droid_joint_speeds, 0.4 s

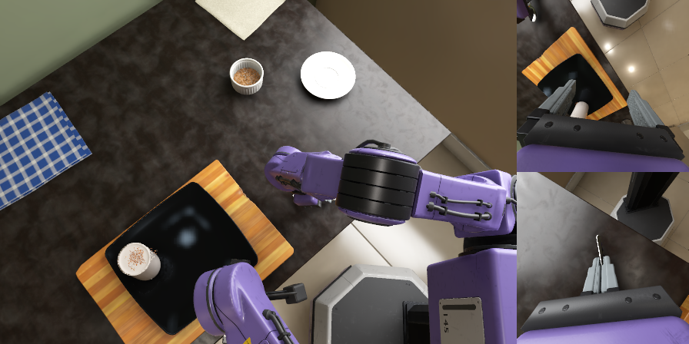R joints 129 -8 -19 116 34 -56 -13, 310 -332 18, -50 1 -86, 3 100 0, 5. L joints 142 -10 45 74 5 -86 74, 485 -65 261, 0 0 -100, 0 100 0, 94. Torso joints 680. Camera 449 -56 998, 3 -32 -95, -100 -8 0

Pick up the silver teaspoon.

[0.21, 0.03, -0.08, 0.10, 0.30, -0.10, 0.31, 1.00, 0.00, -0.01, 0.00, -0.01, 0.00, -0.01, 0.00, 0.00, 0.000]
